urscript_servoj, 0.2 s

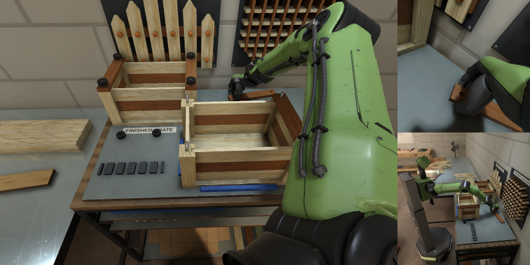R joints -58 127 70 5 149, 579 -560 872, 11 5 -99, 91 -41 8, 33, tips 15 19 124, 24 67 125, 7 67 125, -10 43 55. Torso joints 610. Base. Head -35 47. Camera 114 -46 1365, 56 -39 -73, -58 -82 0
servoj([-1.0199, 2.2149, 1.2227, 0.0901, 2.6030])
rq_move(168)
set_thumb([0.015, 0.019, 0.124])
set_index([0.024, 0.067, 0.125])
set_middle([0.007, 0.067, 0.125])
set_ring([-0.010, 0.043, 0.055])
set_torso([0.610])
set_base([0.000, 0.000, 0.0000])
set_head([-0.6135, 0.8189])

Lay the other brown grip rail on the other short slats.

servoj([-1.0010, 2.2209, 1.2818, 0.0468, 2.6198])
rq_move(206)
set_thumb([0.018, 0.034, 0.122])
set_index([0.023, 0.059, 0.123])
set_middle([0.006, 0.060, 0.123])
set_ring([-0.011, 0.044, 0.055])
set_base([0.000, 0.000, 0.0001])
